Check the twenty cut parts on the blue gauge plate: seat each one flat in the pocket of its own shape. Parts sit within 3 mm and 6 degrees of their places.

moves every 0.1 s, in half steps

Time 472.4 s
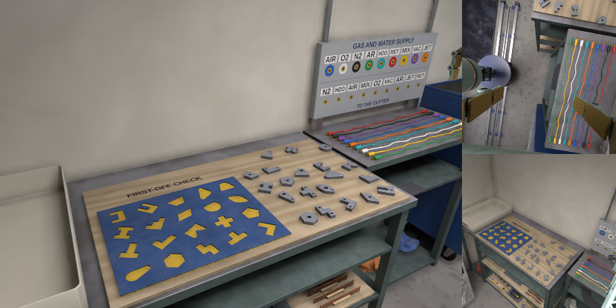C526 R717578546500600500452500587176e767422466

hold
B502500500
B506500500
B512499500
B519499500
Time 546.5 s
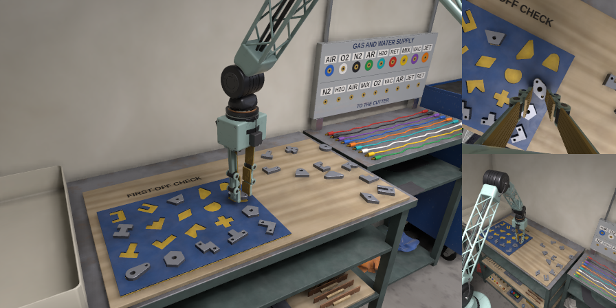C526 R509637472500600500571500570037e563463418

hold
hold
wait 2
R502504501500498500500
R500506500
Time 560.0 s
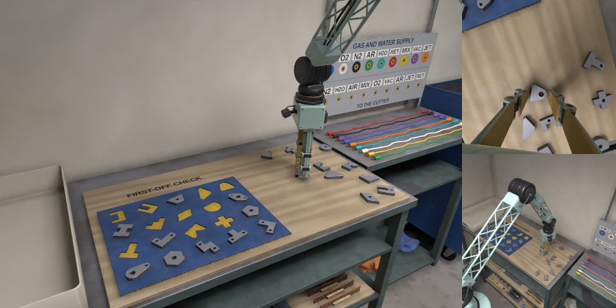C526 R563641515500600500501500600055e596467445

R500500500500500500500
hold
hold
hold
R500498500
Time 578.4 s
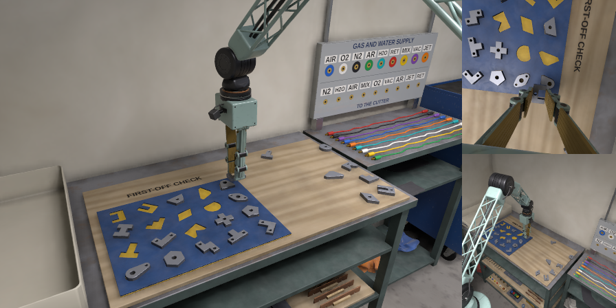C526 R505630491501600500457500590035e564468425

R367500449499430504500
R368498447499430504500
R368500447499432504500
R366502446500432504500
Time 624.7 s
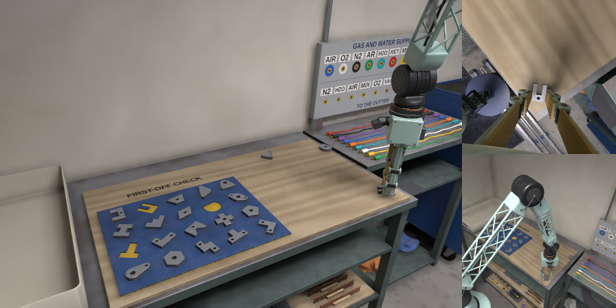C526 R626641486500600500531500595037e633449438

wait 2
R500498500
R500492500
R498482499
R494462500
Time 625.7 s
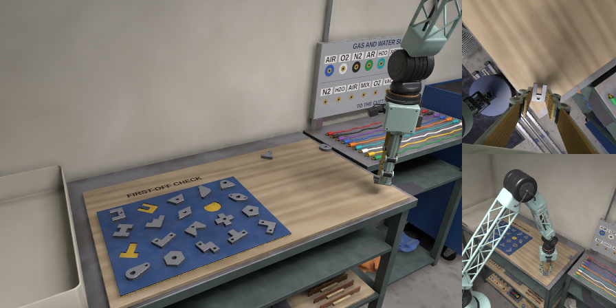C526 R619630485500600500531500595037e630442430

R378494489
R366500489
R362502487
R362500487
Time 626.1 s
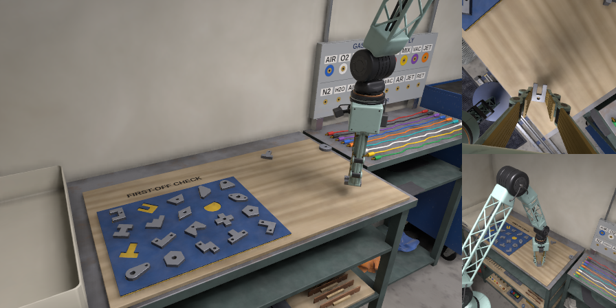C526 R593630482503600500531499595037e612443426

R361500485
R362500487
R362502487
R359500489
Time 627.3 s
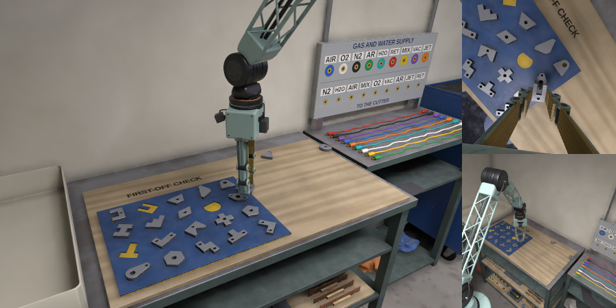C526 R509630471503600500531499595037e564459415

R359502489
R361502489
R361502489
R361502489
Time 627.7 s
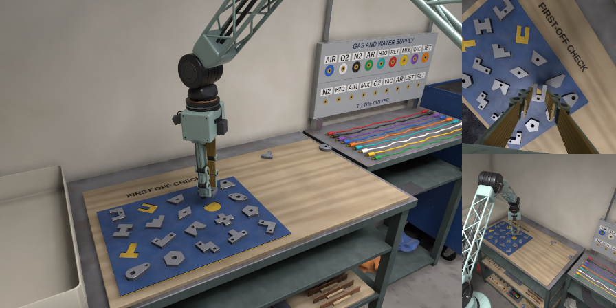C526 R480630467503600500531500595037e549470411

R359502491
R363502490
R369504490
R388514491
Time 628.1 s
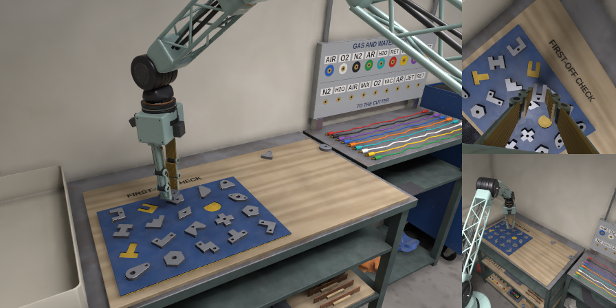C526 R453630464503600499531500595037e535484408

R412524495
R445532499502500507500
R472534500
R490526503
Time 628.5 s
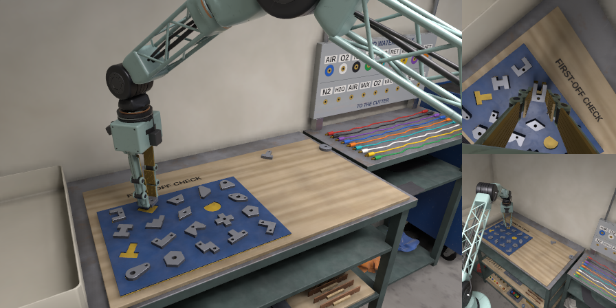C526 R440635462501600500531499595037e527495407

R499516502
hold
hold
hold
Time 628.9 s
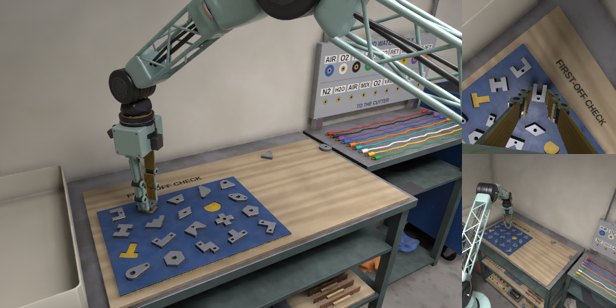C526 R440637462500600500531500595037e527495408

R500504500
R502508501
R502510501
R502508501
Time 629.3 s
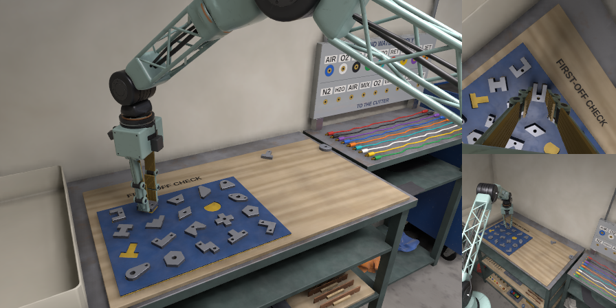C526 R440639462500600500531500595037e527496408

R500508500
R501506498
R500504500
R500500500
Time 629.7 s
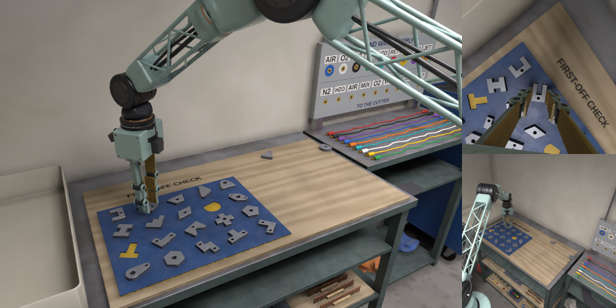C526 R440640462500600500531500595037e527496408

hold
hold
R500500500500500500510
R500500500500500500508
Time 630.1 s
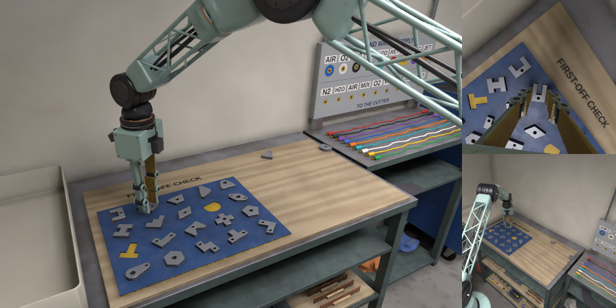C526 R440640462500600500531500595038e527496408

hold
hold
R500496500
R500490500
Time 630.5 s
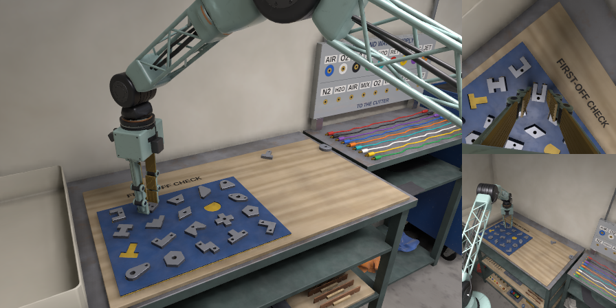C526 R440640462500600500531500595045e527496408

R502474501
R507460505
R523456513500502500506
R545470527500506500500
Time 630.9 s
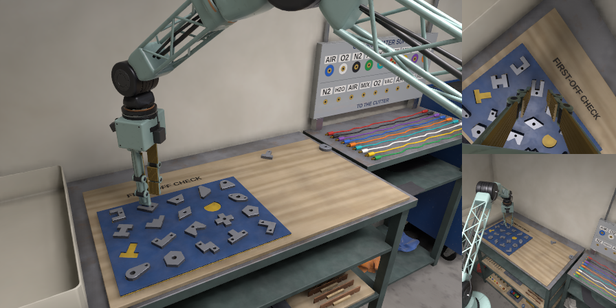C526 R443632464500600500532500595046e529492408

R571486543498508499500
R594498558498510499500
R607498567500510500500
R617498571501512498500
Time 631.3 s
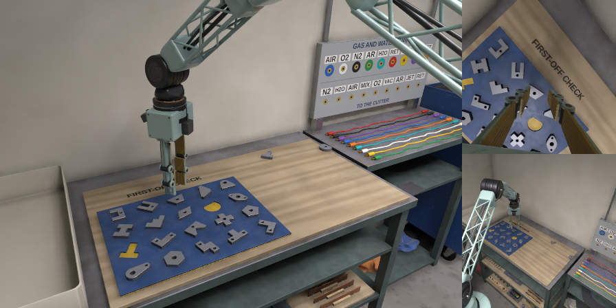C526 R462631477499600500538500592051e539484415

R619498571499512497500
R619500571499512497500
R617500571501512498500
R617498571501512496500
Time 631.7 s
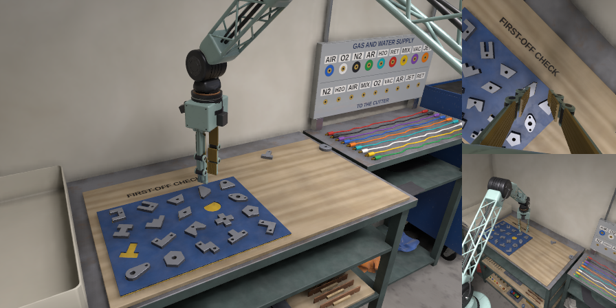C526 R485631492498600500546501589051e553478424

R617500569500512496500
R619502571500512496500
R616500573501514498500
R616498573501514498500
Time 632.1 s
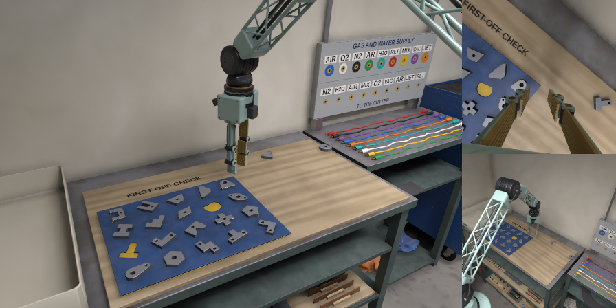C526 R509631508499600499554501584051e566475434

R619500571501512496500
R617500571501512496500
R617500571501512496500
R617500571501512496500
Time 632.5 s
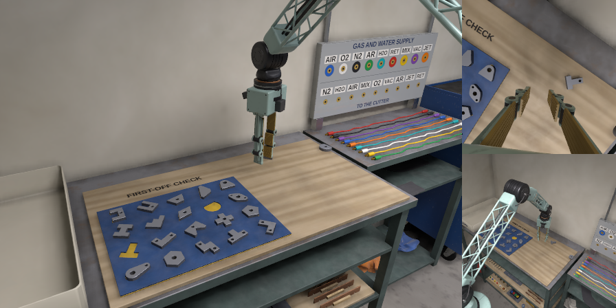C526 R530631521499600499561501580051e580474443

R619502571501512498500
R617502571501512498500
R619500571503512499500
R617500571503512497500
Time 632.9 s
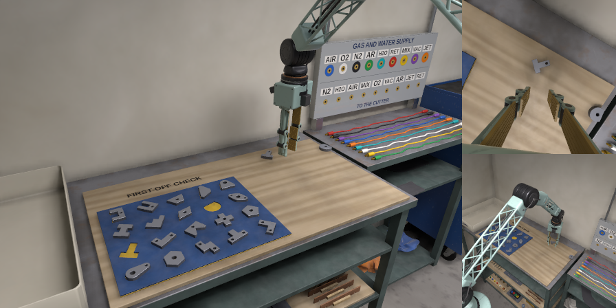C526 R556632538499600499568501573051e594476452

R617498571503512497500
R616500573501512496500
R617502571501512498500
R613502569501512498500
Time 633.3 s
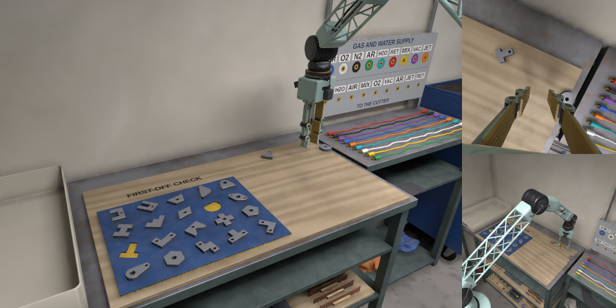C526 R580632554499600499574502567051e608480460

R601502561503510497500
R583502552503510497500
R560510535
R533520521
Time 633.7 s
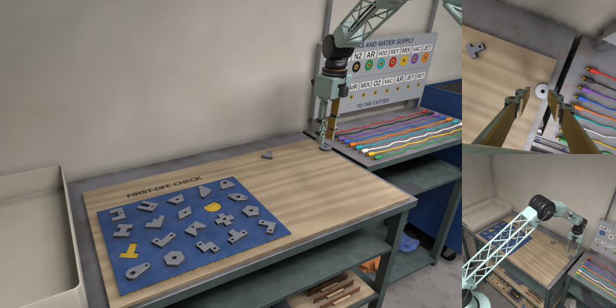C526 R595633564499600499578501563051e618485467

R512522509503502497500
R501518503
R500512500
hold
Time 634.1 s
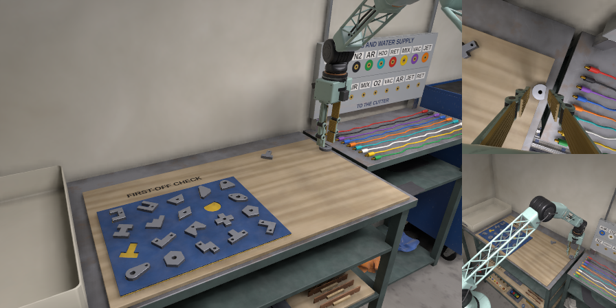C526 R596636564500600500578500562051e618487468

hold
hold
R500508500
R500518500500502500500
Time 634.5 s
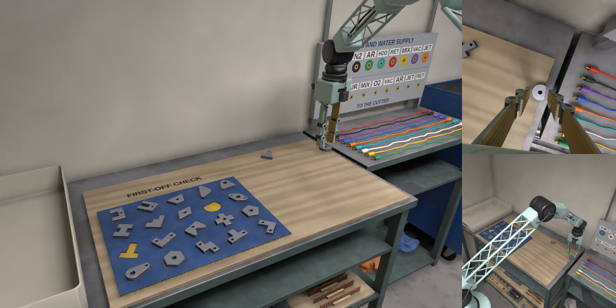C526 R596637564500600500578500562051e618487468

R500524500
R500520500
R500512500
R500506500500500500481
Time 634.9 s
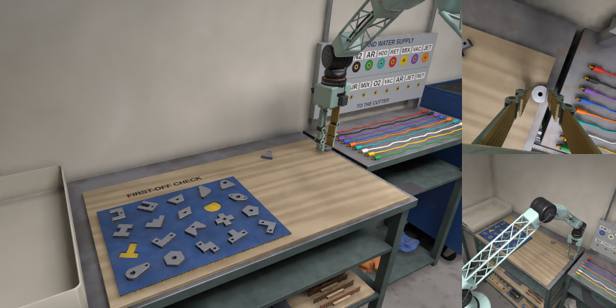C526 R596641564500600500579500562051e617489469

hold
hold
hold
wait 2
R500498500500500500490
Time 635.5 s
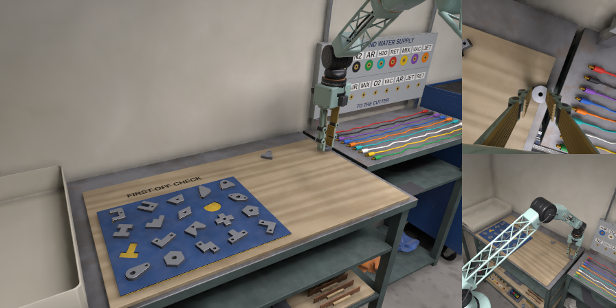C526 R596641564500600500579500562040e617490470

R500492500
R498482499
R495462496500498500500
R489448490500496500500
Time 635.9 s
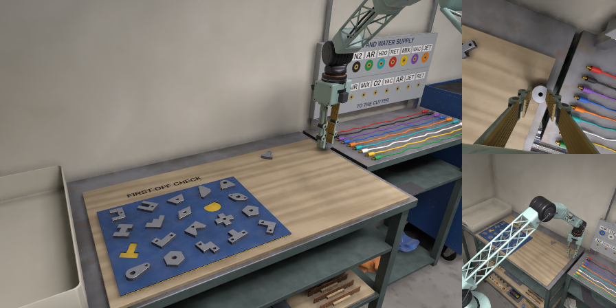C526 R595636564500600500578500562040e618487468

R469450474500488500500
R448466455500478500500
R422484435498468499500
R406494419498462499500
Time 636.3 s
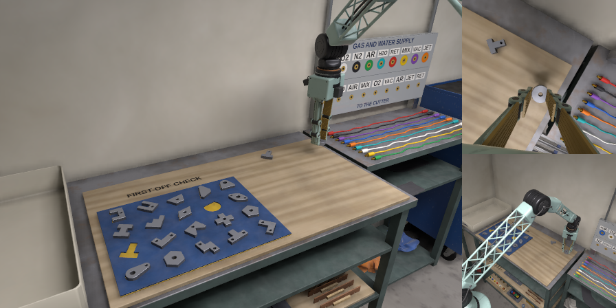C526 R584630553500600501566499575040e613479461

R396500411498458499500
R395498408498456499500
R395496408496454500500
R393498407496456500500
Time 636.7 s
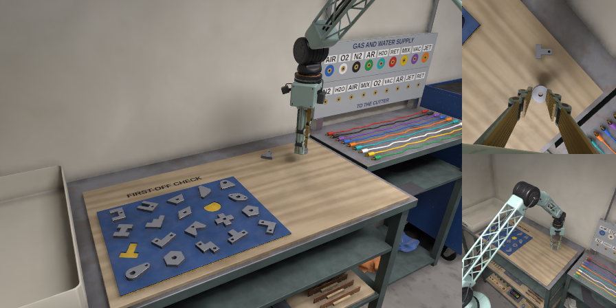C526 R563630534501600502539498592040e600471450

R393500407495456502500
R393500409497456503500
R395498410497456503500
R393498407497456501500
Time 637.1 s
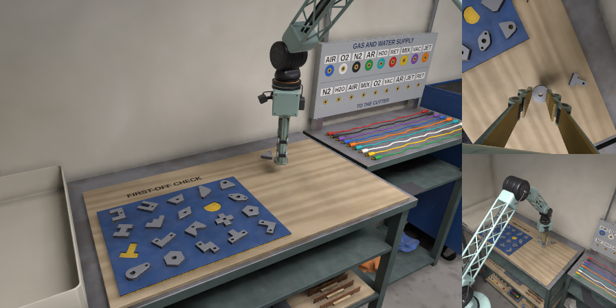C526 R542630514501600501509499600040e587466440

R393500407497456501500
R393500409497456501500
R393498409497456501500
R393498409497456503500
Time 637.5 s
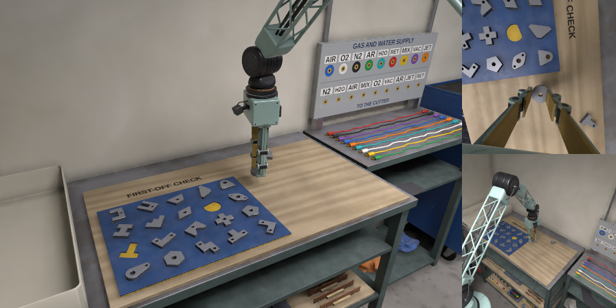C526 R521630494501600501477499597040e574463429

R393498409497456503500
R395498410497456503500
R395500410497456501500
R400502414497458501500
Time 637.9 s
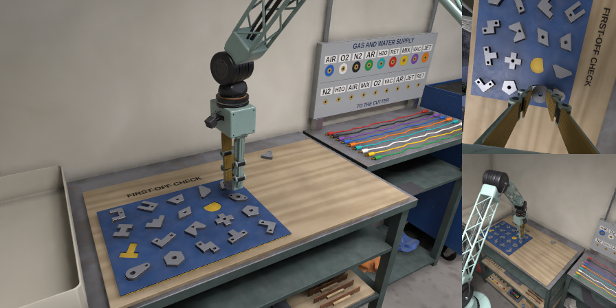C526 R500630475501600501448500585040e562463417

R414510428497464501500
R433520444497472503500
R459530466497484503500
R481534482499492504500
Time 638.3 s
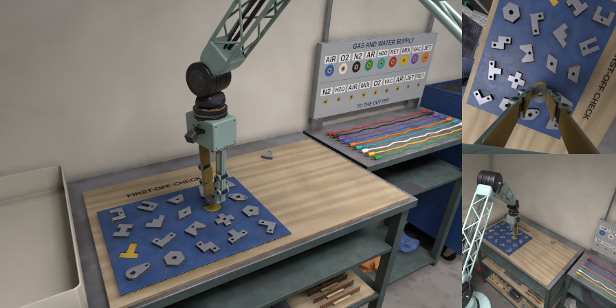C526 R488634464502600501434501575040e552467411

R495526496
R500516500
hold
hold
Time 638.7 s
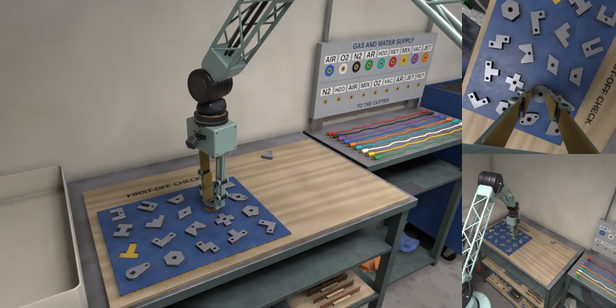C526 R488637464500600500433500574040e551468412

hold
R500502500
R500506500
R500510500
R500510500
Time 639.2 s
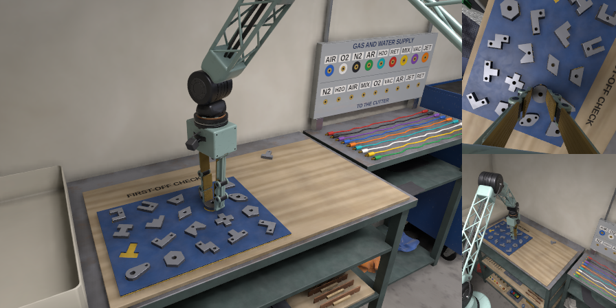C526 R488639464500600500433500574040e551469412

R500508500
R500506500
hold
hold
hold
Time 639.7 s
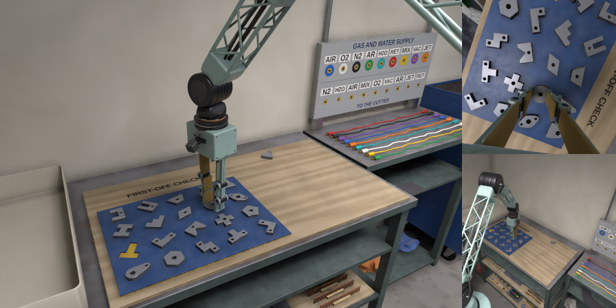C526 R488640464500600500433500574040e550470412

R500500500500500500510
R500500500500500500508
hold
hold
